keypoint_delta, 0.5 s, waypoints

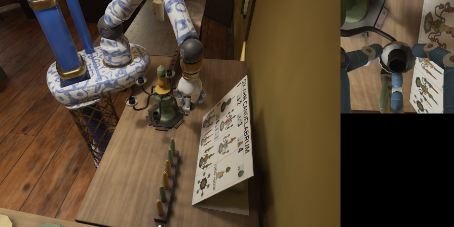R 42 634 643, -3 100 3, 76 4 -65, 47, tips 0 -31 146, 27 16 146, -27 16 146. Base. Camera 1551, -4 72 69, 100 5 0

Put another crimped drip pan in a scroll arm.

R500502500494500505506500495t500495500i503502500m497502500 B500500500
